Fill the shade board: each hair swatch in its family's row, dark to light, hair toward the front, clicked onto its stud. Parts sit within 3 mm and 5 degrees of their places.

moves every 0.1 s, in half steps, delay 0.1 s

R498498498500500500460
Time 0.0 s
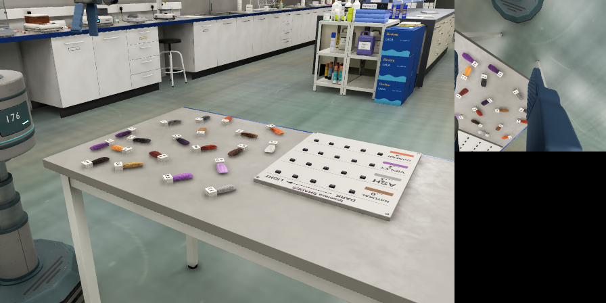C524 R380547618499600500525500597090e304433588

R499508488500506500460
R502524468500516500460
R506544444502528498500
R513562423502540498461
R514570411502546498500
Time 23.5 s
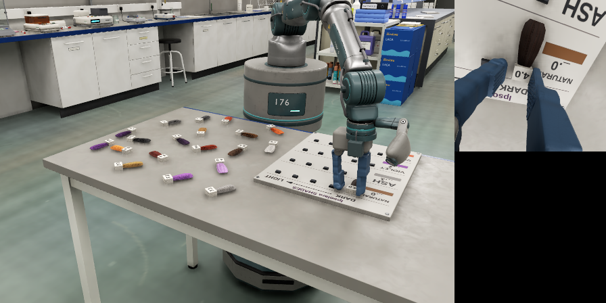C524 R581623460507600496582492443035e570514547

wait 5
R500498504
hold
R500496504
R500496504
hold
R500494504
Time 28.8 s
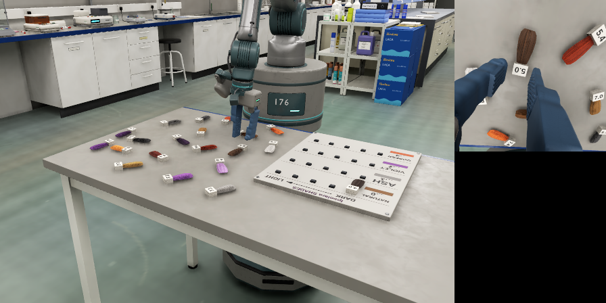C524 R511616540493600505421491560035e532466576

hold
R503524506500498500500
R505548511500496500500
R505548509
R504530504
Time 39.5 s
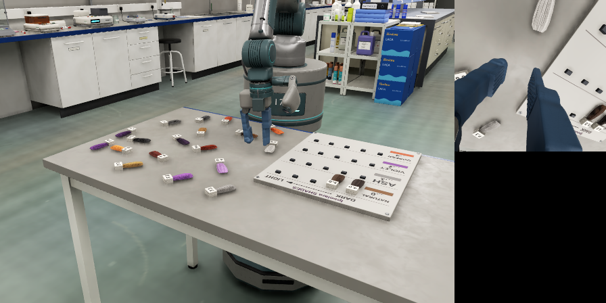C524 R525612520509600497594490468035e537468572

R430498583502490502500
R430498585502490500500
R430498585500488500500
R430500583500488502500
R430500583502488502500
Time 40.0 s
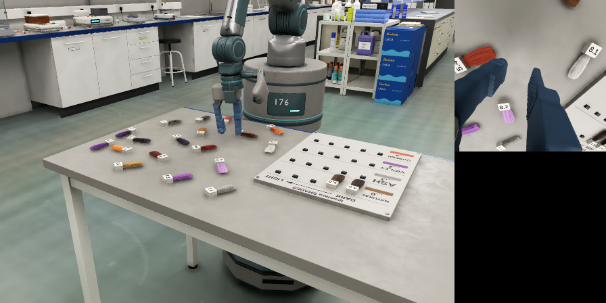C524 R506613543509600497597490479035e523464583

R430498583502488502500
R430498583502488500500
R432498583502488500500
R439500572502490502500
R451502559502492502500
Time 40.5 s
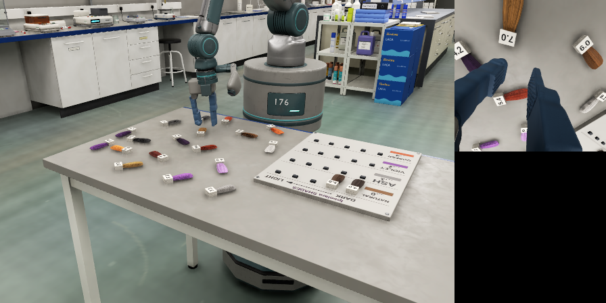C524 R487613564510599498599490490035e511463595

R465512544502494502500
R476522530
R490516515502498500500
hold
hold
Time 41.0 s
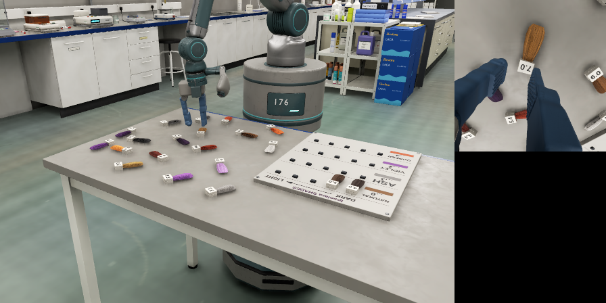C524 R481617571510600499599490493035e505465597

hold
hold
hold
R504498500
hold
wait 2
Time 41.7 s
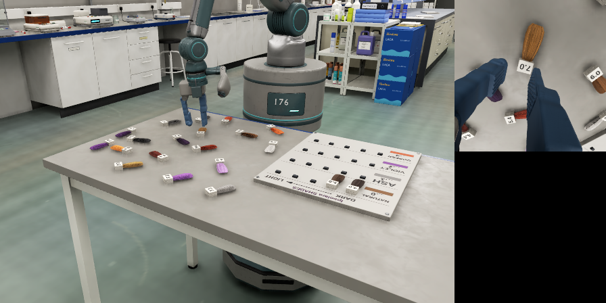C524 R482616571510600499599490493035e505465597

R511520505500502500500
R519540506500504500500
R516542504
R506530503
R502516502
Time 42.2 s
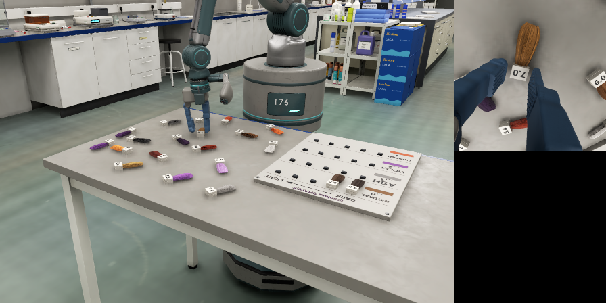C524 R484624571510600500599490491035e502471593

R502508502
hold
hold
hold
R502496502498500500465
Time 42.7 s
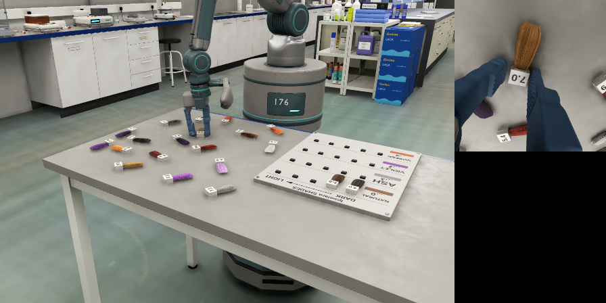C524 R484626571510600499599490492035e502472593

hold
R502498502500500502500
hold
R502498500500500500500
hold
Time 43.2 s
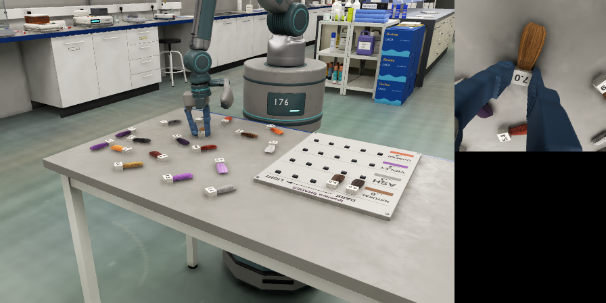C524 R484626571509600499599491491025e502472593

hold
hold
R502478502
R506458499
R518448482500504500500
R531450461500506500500
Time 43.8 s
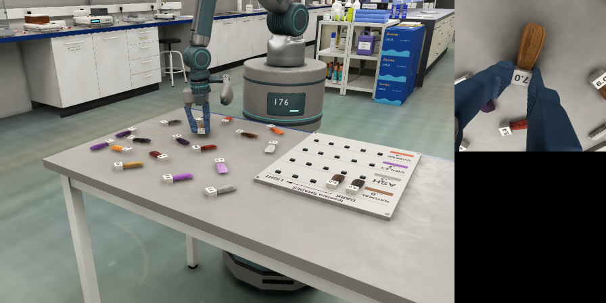C524 R485621571509600499599491491025e506466595

R547460439500510500500
R559472422500512498500
R566484413498514498500
R566492413498514498500
R568496415498514498500
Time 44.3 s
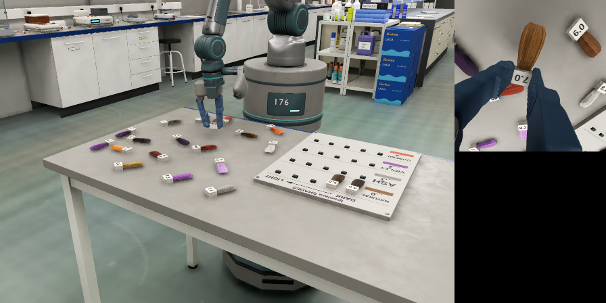C524 R499613551509600498598491480025e520464586

R568496413498514500500
R566496413496514500500
R566498413496514498500
R566498413498514498500
R566496413498514498500
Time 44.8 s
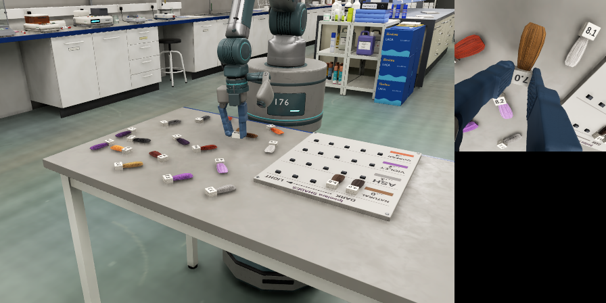C524 R516613527509600497594490467025e532468574

R566496413498514500500
R566496415498514500500
R566498415498514500500
R566496413496514498500
R566496413496514498500
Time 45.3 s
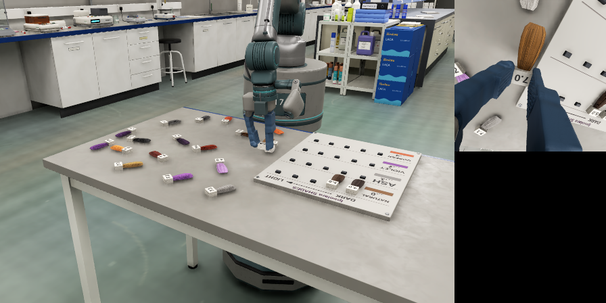C524 R534613503509600496589490455025e544476564

R564498417498514500500
R554506430498512500500
R543516445496508500500
R526526465496506500500
R514528483
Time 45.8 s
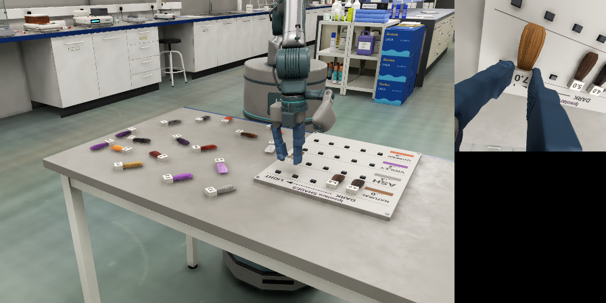C524 R549616483508599494583490446025e552487556

R505518494
hold
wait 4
R500498504
hold
hold
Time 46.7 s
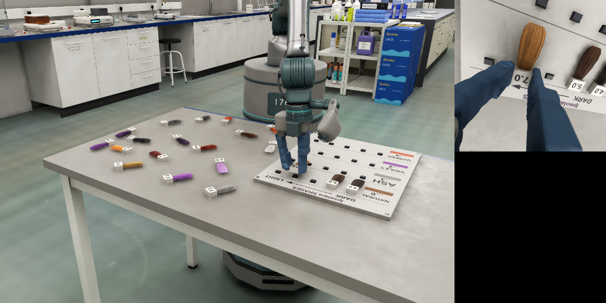C524 R550619482508599493583489445025e552489555

R500496502
hold
R500500502
R500504502502500502500
R500508500
R502508500502500502500
R502508502500500502500
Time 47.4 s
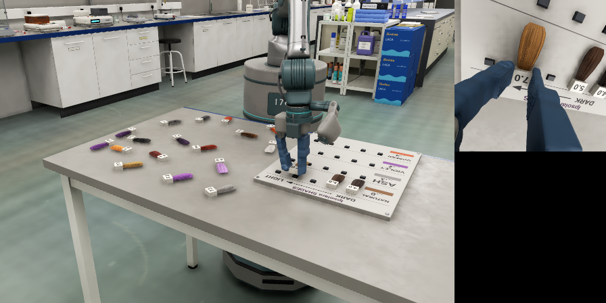C524 R549621482507600494583491445025e553490554

R502508502
R502510504
R500510502
R500510502
R500510502
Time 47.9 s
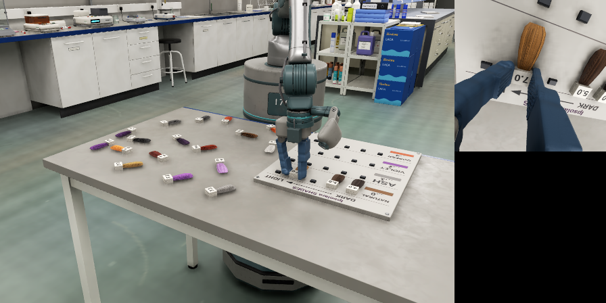C524 R550623482506600494583491445025e553492554

R500516502
R500520502
R500524502
R500498500
hold
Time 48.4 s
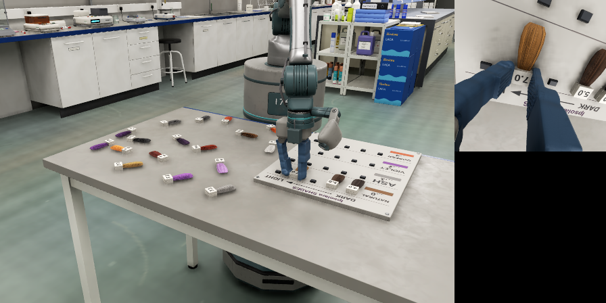C524 R550624482506600494583492445025e553493553

hold
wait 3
R500494502
R500490502
hold
hold
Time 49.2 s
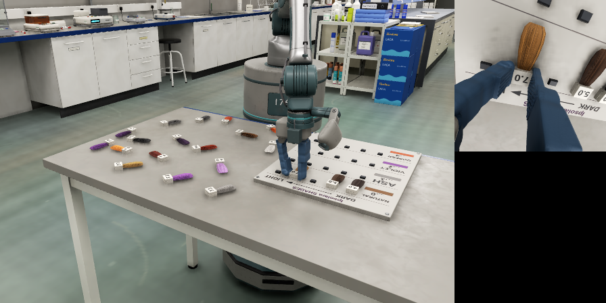C524 R550624482506600494583492445025e553492554

R500492500500500498510
hold
hold
hold
hold
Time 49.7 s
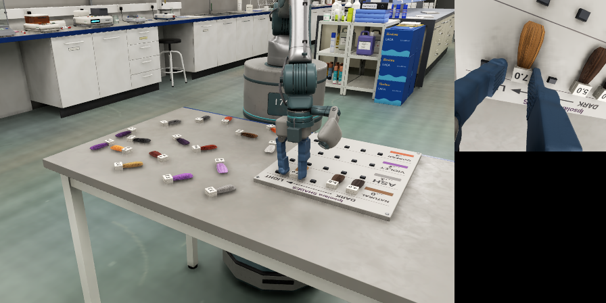C524 R550623482507600494583491445035e553492554

hold
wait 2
R500478504
R496456504
R475442507498504502500
R450446510498508502500
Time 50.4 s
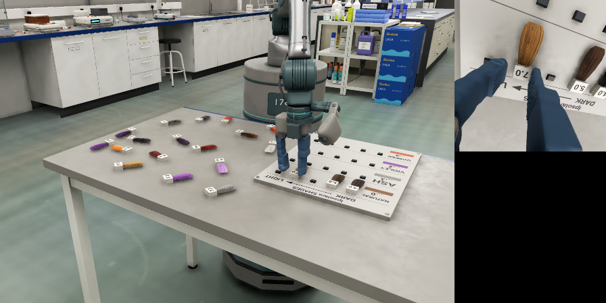C524 R549617482507600494583491444035e552486557

R420464513498512502500
R399486517498514502500
R389498517498516502500
R389498517498516504500
R391498520498516504500
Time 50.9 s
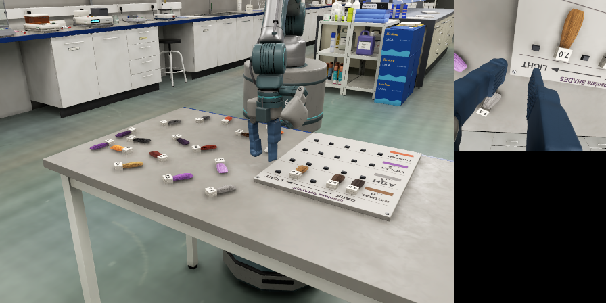C524 R524612486504599491575491435035e538483561

R391498520498516504500
R389498519498516504500
R391498520498516504500
R391496520495516506500
R391496520495516506500
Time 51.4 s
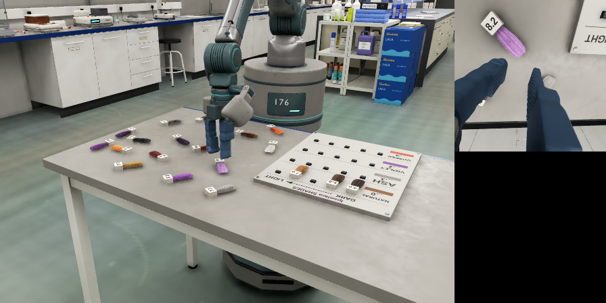C524 R494612490500599488565491424035e523486565

R391496518498518504500
R391498520500518504500
R391498520497516506500
R391498520497516506500
R391496520497516506500
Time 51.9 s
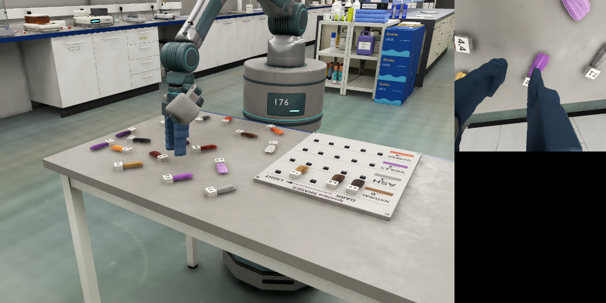C524 R463612495495599486552491415035e509494569

R391496520497516506500
R393496520497516506500
R395498518497516506500
R407498518498514504500
R424500515500512504500
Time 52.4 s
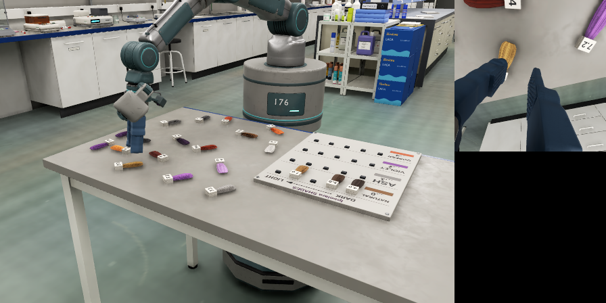C524 R433612500490598486539491408035e496508574

R446510512500510504500
R465520508
R483514504498502502500
hold
hold
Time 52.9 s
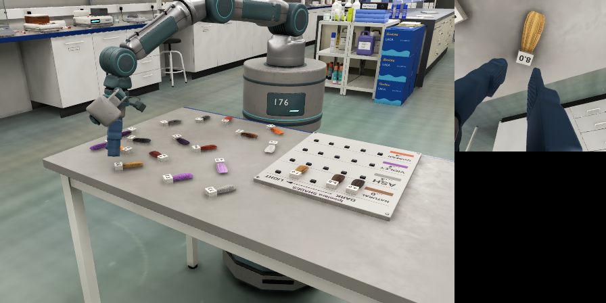C524 R422616502488598486534491406035e492517574

R504496502500500502500
hold
R504500502
R510522501500502500500
R516544498
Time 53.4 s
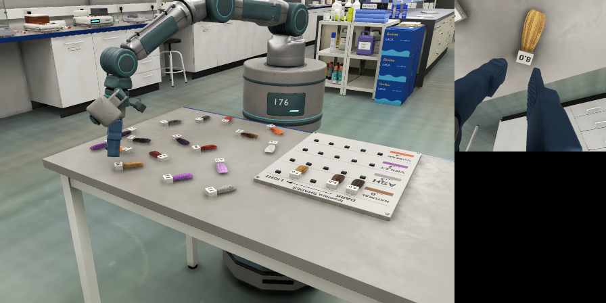C524 R422616501487598486533491406035e493518574

R512544497
R506530501
R504516504
R504508504
hold
